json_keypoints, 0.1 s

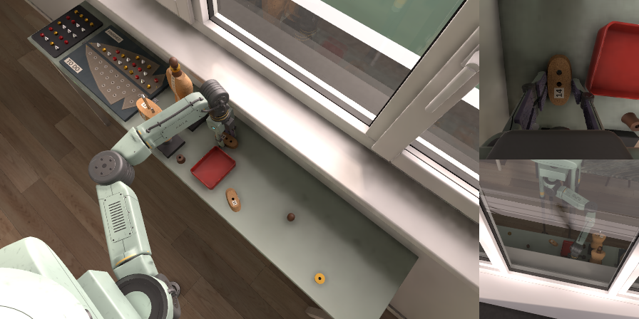R 720 291 24, 1 -10 -100, -98 -18 0, 44. Base. Camera 410 -127 1006, 27 30 -92, 71 -70 -2
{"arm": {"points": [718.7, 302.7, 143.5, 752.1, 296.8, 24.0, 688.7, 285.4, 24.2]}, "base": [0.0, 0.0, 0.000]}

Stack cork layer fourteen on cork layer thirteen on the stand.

{"arm": {"points": [712.9, 308.2, 174.2, 744.2, 301.9, 54.7, 685.5, 291.3, 54.8]}, "base": [0.1, 0.0, 0.000]}
